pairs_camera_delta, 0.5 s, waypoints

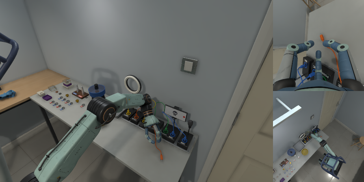R 121 292 895, 29 92 -26, -22 33 92, 29, tips 0 -23 147, 20 11 147, -19 11 147. Base. Camera 818, -1 -84 -54

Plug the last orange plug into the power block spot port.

position x=+21 y=+56 z=-17 rotation rx=-1.0 ry=+0.0 rz=-0.2 grip=+1 thumb thumb_x=+0 thumb_y=+1 thumb_z=+0 index index_x=-1 index_y=+0 index_z=+0 middle middle_x=+0 middle_y=+0 middle_z=+0 | base forward=+0 left=+0 turn_left=+0.0
